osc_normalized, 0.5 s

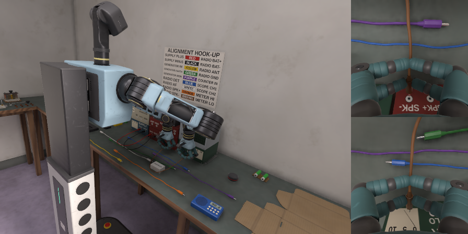R 409 -260 832, 3 -1 -100, 2 100 -1, 0, tips 19 -5 107, 19 6 107, -19 11 107, -19 -10 107. L 432 -86 813, 4 1 -100, 0 100 1, 0, tips 19 5 108, 19 -6 107, -19 -11 107, -19 10 107. Base. Camera -402 -761 1403, 76 57 -32, 62 -78 10

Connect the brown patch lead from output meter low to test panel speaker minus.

[0.007, 0.004, -0.010, 0.000, -0.007, 0.007, 1.00, 0.000, 0.000, 0.000, 0.000, 0.000, 0.000, 0.000, 0.000, 0.000, 0.000, 0.000, 0.000, 0.019, -0.001, -0.024, -0.002, 0.001, -0.009, 1.00, 0.000, 0.000, 0.000, 0.000, 0.000, 0.000, 0.000, 0.000, 0.000, 0.000, 0.000, 0.000, 0.000, 0.000, 0.000]
